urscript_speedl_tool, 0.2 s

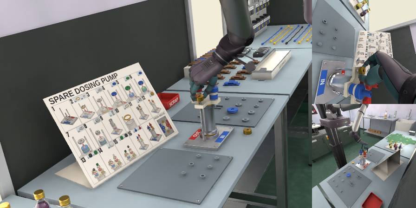R 89 396 1174, -21 87 45, -90 0 -43, 12, tips 15 28 124, 15 65 125, 7 45 62, -10 43 56, -22 42 51. Base. Camera 1369, -4 32 95, 99 13 0

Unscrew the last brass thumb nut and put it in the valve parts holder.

speedl(in_tool([-0.035, 0.026, -0.066, 0.00, 0.00, 0.00]), a=5)
rq_move(255)
set_thumb([0.005, 0.001, -0.001])
set_index([0.000, 0.000, 0.000])
set_middle([0.000, 0.000, 0.000])
set_ring([0.000, 0.000, 0.000])
set_little([0.000, 0.000, 0.000])
set_base([0.000, 0.000, 0.00])
